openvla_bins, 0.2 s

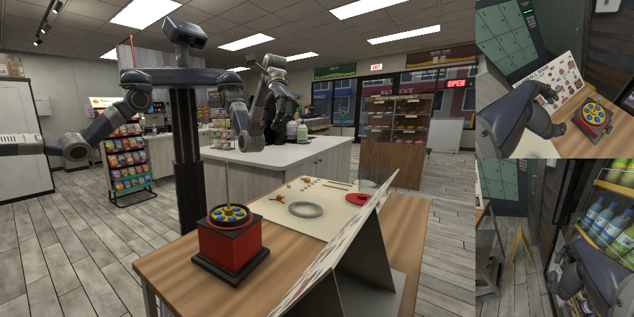R -680 155 528, 45 88 18, 20 10 -98, 8, tips 17 31 106, 18 64 108, 7 43 74, -10 40 66, -21 39 59. L 92 -95 623, -33 94 3, -46 -18 87, 49, tips 15 -13 124, 24 -77 125, 6 -77 125, -10 -40 66, -21 -39 59. Base. Camera 1314, -4 -97 -22

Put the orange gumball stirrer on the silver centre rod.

128 128 128 128 128 128 21 128 128 128 128 128 128 128 128 128 128 128 128 128 128 128 139 146 156 130 156 133 115 128 128 128 128 129 128 128 129 128 128 128 128 128 128 128 128 128 128
